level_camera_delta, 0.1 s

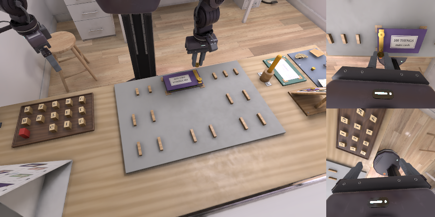R -423 446 508, 0 100 1, -67 0 74, 110. L 135 536 575, 0 100 0, -98 0 -17, 19. Base. Camera 629, -2 84 54, 100 2 0

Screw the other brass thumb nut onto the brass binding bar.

R500500501 L500500501500500500495 B500500500
